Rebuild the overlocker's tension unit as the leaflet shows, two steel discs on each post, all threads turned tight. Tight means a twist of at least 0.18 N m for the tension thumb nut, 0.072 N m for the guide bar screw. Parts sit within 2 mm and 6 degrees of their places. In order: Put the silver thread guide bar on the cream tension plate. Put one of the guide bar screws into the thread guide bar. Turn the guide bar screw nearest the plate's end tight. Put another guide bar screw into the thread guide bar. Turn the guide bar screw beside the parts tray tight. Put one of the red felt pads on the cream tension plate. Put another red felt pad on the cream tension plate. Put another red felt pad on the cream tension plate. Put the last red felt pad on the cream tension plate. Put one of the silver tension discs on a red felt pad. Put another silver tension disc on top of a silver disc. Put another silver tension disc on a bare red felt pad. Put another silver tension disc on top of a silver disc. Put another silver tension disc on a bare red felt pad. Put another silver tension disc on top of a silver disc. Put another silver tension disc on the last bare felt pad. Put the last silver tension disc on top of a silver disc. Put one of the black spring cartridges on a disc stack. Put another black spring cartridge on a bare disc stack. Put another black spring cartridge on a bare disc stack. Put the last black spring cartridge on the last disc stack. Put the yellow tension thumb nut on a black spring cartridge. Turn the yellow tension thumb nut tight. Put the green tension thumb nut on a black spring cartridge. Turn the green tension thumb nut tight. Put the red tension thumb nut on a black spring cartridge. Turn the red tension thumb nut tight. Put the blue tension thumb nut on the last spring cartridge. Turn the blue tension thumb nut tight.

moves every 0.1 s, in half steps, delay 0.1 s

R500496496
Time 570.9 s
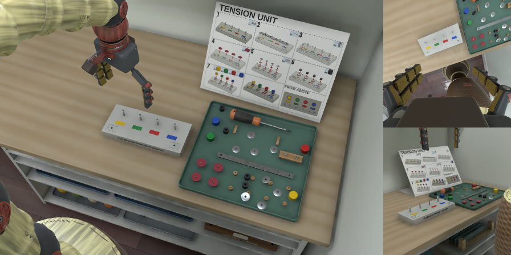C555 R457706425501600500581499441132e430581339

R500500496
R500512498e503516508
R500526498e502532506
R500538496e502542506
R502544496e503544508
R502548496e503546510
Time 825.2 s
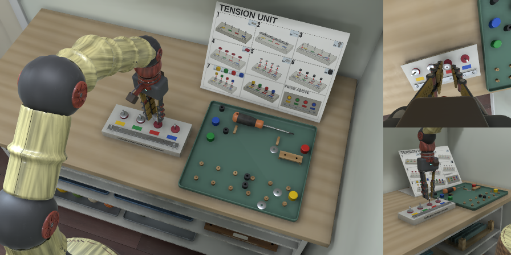C555 R469762448500600501585500447023e440631366

hold
R502496496
hold
R502496496
R502496496
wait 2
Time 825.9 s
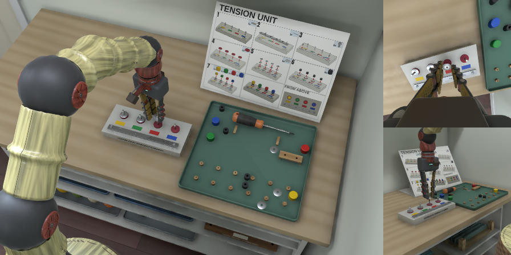C555 R469762448500600500585500447023e440631366

R500498496
R502500496
R502504496
R500508498
R500508498
R500508498
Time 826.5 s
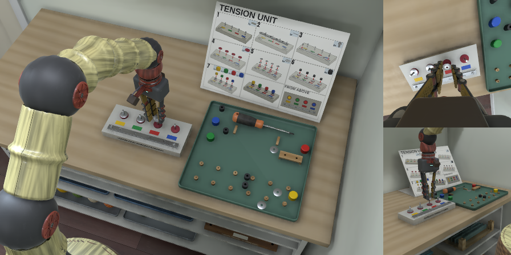C555 R469763448500600500585500447023e441632366

R500508496
R500510496
R498512498
R502506498
R504500496
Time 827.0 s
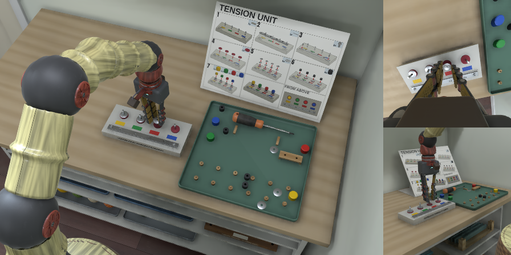C555 R469766448500600500585500447023e441633368

R504498498
hold
R502498498
R500498496
hold
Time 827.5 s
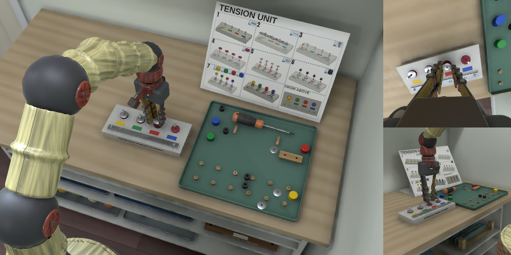C555 R469767448500600500585500447023e441633368

R502500498
R502504498
R502510498
R502514498
R502512496
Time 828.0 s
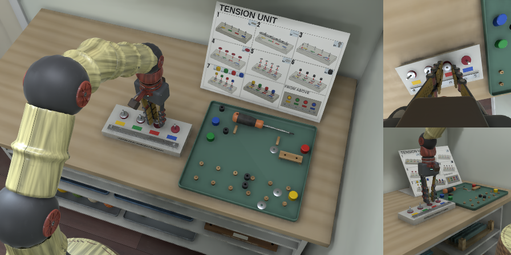C555 R469768448500600500585500447023e441634368

R502506498
R502502498
R502500498
hold
hold
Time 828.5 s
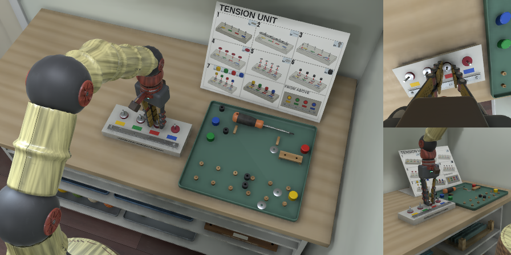C555 R469771448500600500585500447023e442635370

R502498498500500500511
hold
hold
hold
hold
hold
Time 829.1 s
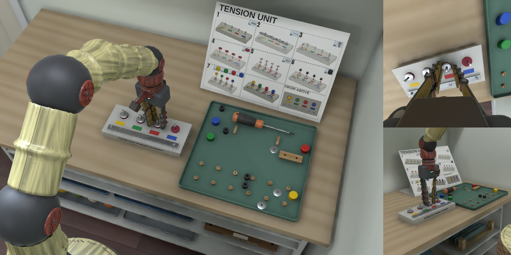C555 R469771448500600500585500447033e442635370

R498494496
R498480496
R500460496
R513450487
R532452472500500500503
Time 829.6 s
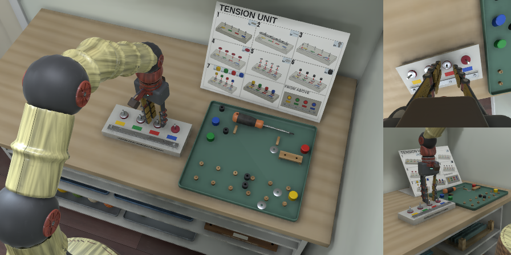C555 R469765448500600501585500447034e441633368

R553466454500500500503
R570482441500500500503
R577496432500500500503
R577498432500500500503
R577498430
